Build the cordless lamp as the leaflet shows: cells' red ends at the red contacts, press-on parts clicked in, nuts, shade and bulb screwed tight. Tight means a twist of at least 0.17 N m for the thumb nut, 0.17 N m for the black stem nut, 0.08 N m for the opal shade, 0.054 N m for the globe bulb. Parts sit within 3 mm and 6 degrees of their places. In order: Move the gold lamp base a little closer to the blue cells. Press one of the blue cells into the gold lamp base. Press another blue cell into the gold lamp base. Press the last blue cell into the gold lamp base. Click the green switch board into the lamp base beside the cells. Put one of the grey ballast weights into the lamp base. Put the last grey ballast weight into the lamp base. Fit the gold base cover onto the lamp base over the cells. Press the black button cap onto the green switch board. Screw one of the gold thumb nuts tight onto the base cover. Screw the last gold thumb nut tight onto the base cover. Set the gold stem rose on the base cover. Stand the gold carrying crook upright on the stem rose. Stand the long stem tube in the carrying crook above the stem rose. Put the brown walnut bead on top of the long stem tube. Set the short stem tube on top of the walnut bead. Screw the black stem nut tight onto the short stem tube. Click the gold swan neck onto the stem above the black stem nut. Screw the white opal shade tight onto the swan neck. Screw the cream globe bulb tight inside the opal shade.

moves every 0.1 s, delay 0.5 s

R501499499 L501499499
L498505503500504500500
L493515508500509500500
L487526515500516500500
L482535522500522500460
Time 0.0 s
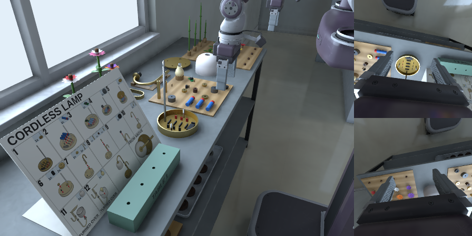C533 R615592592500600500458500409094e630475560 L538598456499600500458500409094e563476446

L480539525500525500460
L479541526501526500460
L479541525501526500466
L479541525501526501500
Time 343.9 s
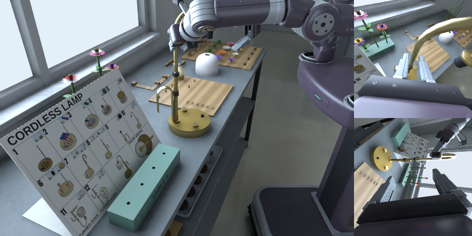C533 R551579510428534440481406471094e633504532 L499570465471558576593499537024e585541427

R495521551522507500500 L499499483500496500500
R494520552522507500500 L500499493
R494520552522506500500 L501499498
R495520551522506501500
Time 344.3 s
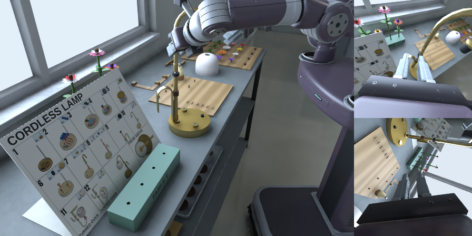C533 R547589534423550461478422442000e629507537 L498568442461558571587499549024e587541417

R495520552522507501500
R495519552522507500500
R496519551522506500500
R496519551521506500500
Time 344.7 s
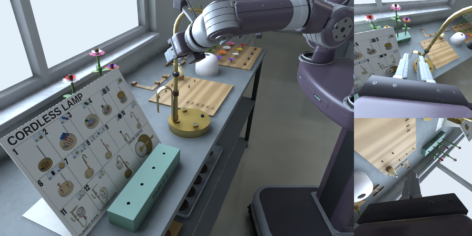C533 R544599556420558485473443422000e624510542 L497568436458558570585499553024e587541415

R496518550521507501500
R497518542519506501500
R498518533515505500500
R500516519508503500500
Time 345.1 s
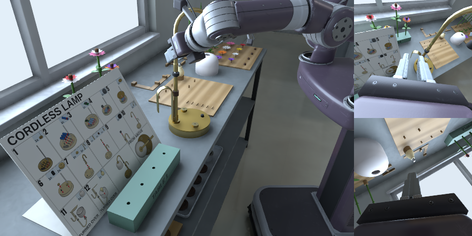C533 R542607576419559508467467412000e620516547 L497568436458558570585499553024e587541415

R501513506
R502508500501501500500
hold
hold
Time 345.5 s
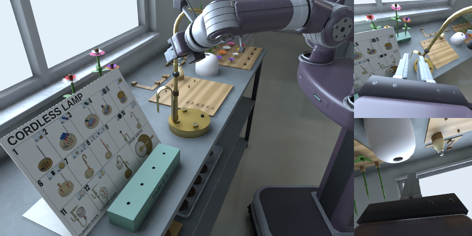C533 R540615596420552530461493408000e614527554 L497568436458558570585499553024e587541415

hold
R497505503
R493510506
R494512505
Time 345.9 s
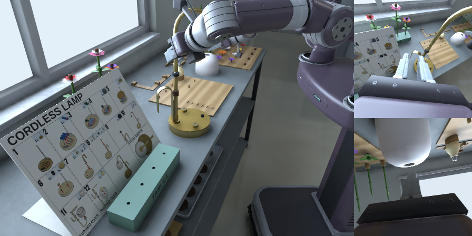C533 R539621601421550536458500409000e611532557 L497568436458558570585499553024e587541415

R498512503
R501510501
R501507500500500500513
R501504499
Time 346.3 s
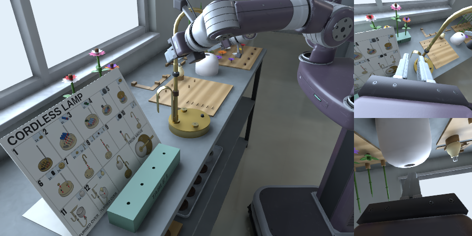C533 R538623602421550536458500409000e609535559 L497568436458558570585499553024e587541415

hold
hold
hold
hold
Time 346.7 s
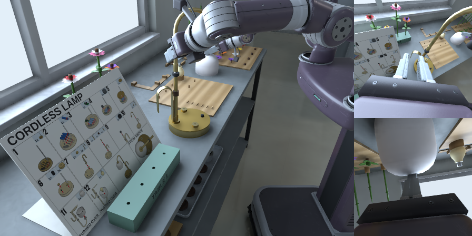C533 R537628603421550536458500409000e607538561 L497568436458558570585499553024e587541415

hold
hold
hold
hold
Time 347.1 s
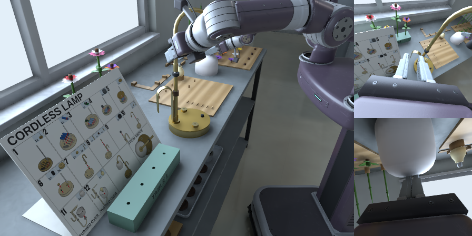C533 R537628604421549536458499409005e607538561 L497568436458558570585499553024e587541415

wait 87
R501491498
R500477495500498499500
R496461485500492500500
R494454473498486501500
R493451468497484502500 L502499499
R493451466497483502500
R493452466498483501500
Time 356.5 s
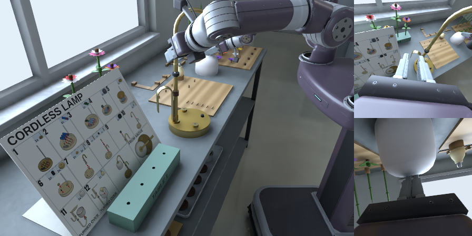C533 R537625603421550536458499409005e609535559 L497568436458558570585499553024e587541415

R493452466498482501500
R494451466497482502500
R494451466497482502500
R494452466497482502500
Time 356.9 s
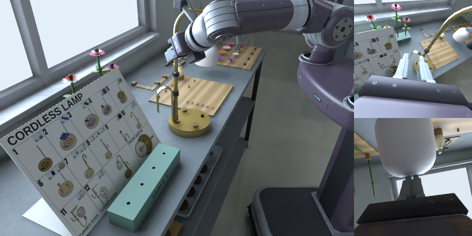C533 R534609593416550521474497404005e614524554 L497568436458558570585499553024e587541415

R495452466497483502500
R496455468497484501500
R496460472498486501500
R497470480498489501500
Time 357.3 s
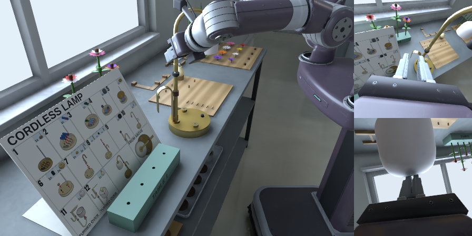C533 R531588579413549498499493400005e621513548 L497568436458558570585499553024e587541415

R499481487499493501500
R500490494499496501500
R501495498
hold
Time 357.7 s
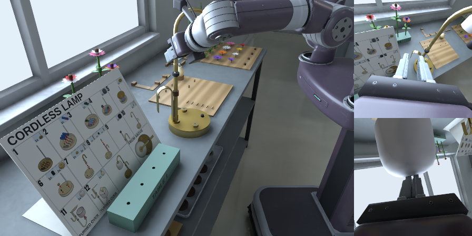C533 R528566563416547472526489404006e626506542 L497568436458558570585499553024e587541415

hold
hold
R501501500 L501501500
R501504500e500506500 L501504500e499506500
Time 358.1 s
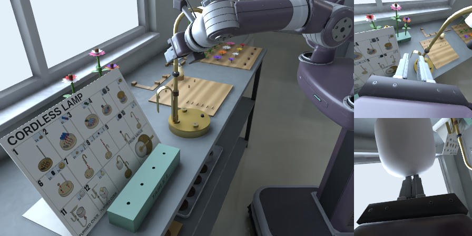C533 R527560558419546464534488407006e626506541 L497568436458558570585499553024e587541415

R501509500e501512499 L501509500e499512500
R501514500e501517499 L502514500e499517500
R501518500e500520500 L502519500e500520500
R502522500e500522500 L501523500e499522500
R502526500e499523501 L501526500e499524500
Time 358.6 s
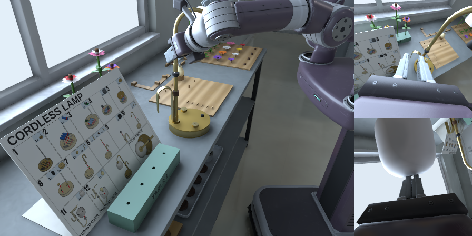C533 R527560558418545464535488407006e626506542 L497568436458558570585499553024e587541415

R501525500e499523501 L501525500e499524500
R501523500e499523500 L501523500e499523500
R501521500e500522500 L501520500e499523500
R501520500e500522500 L502520500e499522500
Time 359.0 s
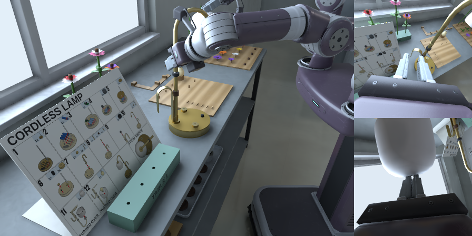C533 R527566558418545464535488407006e626513542 L497575436458558570585499553024e587548415

R501521500e500522500 L502522500e500523500
R501521500e500522500 L501522500e499523500
R501521500e500522500 L501521500e499523500
R501521500e500522500 L501520500e499522500
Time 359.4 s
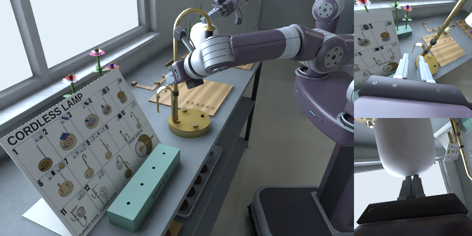C533 R527578558418545464535488407006e625523542 L497586436458558570585499553024e587558415

R502520500e500522500 L501519499e499522500
R502521500e500522500 L501521500e499523500
R501520499e500522500 L501521500e499523500
R500520499e500521500 L501520500e499522500
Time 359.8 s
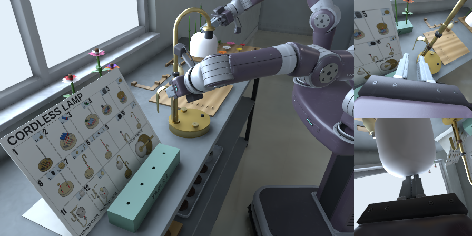C533 R527589558418545464535488407006e625535542 L497597436458558570585499553024e587571415

R501520500e500521500 L501520500e500521500
R501520500e500521500 L501520500e500521500
R501519500e500521500 L502519500e499522500
R501518500e500521500 L502519500e499522500
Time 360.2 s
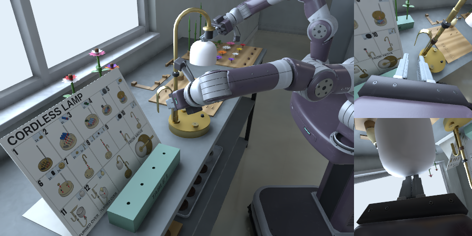C533 R527599558418545464535488407006e625545542 L497607436458558570585499553024e587580415

R501516500e501521499 L501516500e499521500
R501511500e502517499 L501511500e499517500
R502506500e501509499 L501506500e499510500
hold
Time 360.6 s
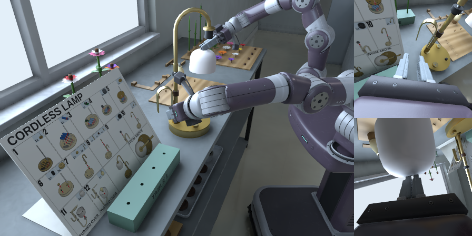C533 R527607558418545464535488407006e625552542 L497615436458558570585499553024e587587415

hold
hold
hold
hold
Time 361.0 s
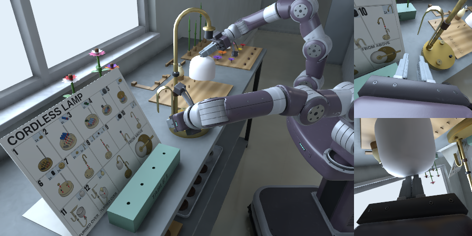C533 R527614558418545464535488407006e626561542 L497622436458558570585499553024e587596415

hold
hold
hold
hold
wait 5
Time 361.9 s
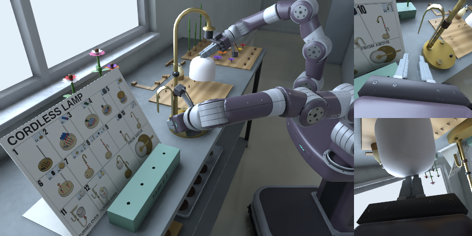C533 R527615558418545464535488407006e626561541 L497623436458558570585499553024e587597415

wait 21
R500487498 L503488505502499501500
R500473497500499500500 L506476513505499503500
R501459496500498500500 L510466523509498505500
R500450495500497501500 L512462533514497507496
R500446494499496501500 L515466542518496509500
R500445493499496501500 L518475547520495510500
R499446490499495501500 L519484550521495511500
R498448484499492501500 L520490550522495511500
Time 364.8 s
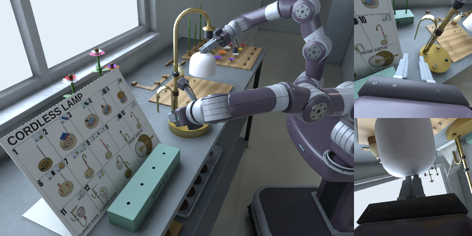C533 R527607557419545463535488407006e627560540 L498616440455553572584498554024e589594417

R495457470497486502500 L520494549522495511500
R493468456496479503500e489504504 L521494549522496512500e521503518
R493482447495473503500e469511509 L521494549522496512500e511492518
R493492445495470503500 L521494547522495511500
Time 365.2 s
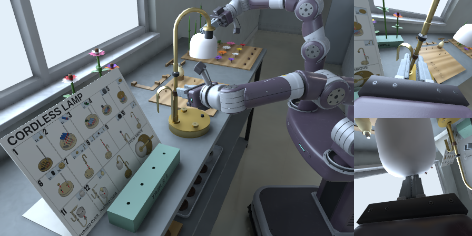C533 R527581554421545457542487410006e628558539 L506603462443520580580494559020e607588427

R493498448495472503500 L521494547523495511500
R495497454495475503500 L522493546522495512500
R498498465496482502500e478513502 L521494541520495511500e482497530
R499499478497488502500e480512500 L517494536518496509500e478495531
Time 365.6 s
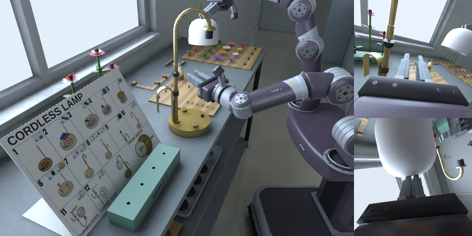C533 R525567539433541439561485422006e623559541 L514600481437488577578488562020e616590433

R500499489 L509494526512498506500e486505523
L502493515506499504500
L500493506
hold
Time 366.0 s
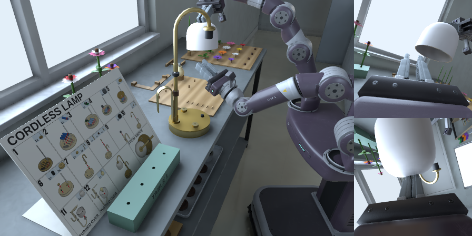C533 R522566518461536415587483453006e606566544 L522598501436454562575480563020e618593442

hold
hold
hold
R501499499
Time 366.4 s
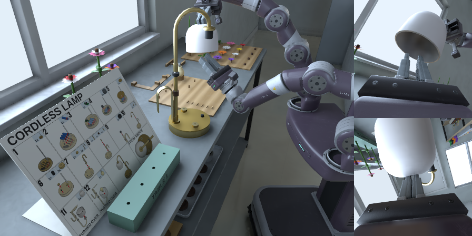C533 R522566514467534412590484460006e602569543 L525596511438441552575477562020e611593452

hold
R501499498 L501498498
hold
hold
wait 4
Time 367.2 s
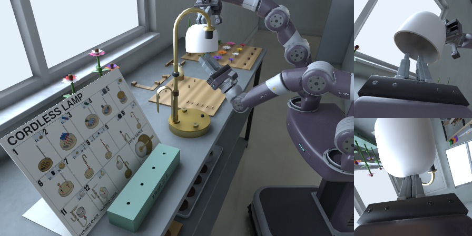C533 R521566514466533412590483459006e602569543 L525596511438441552575477562020e611593452

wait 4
L499489501503501505500
L498477503507503511525
L497467505512504517500
R501499499500499500500 L496460507515504522500
L497463507516505524500
L500470505516505523521
L501480502514504521500
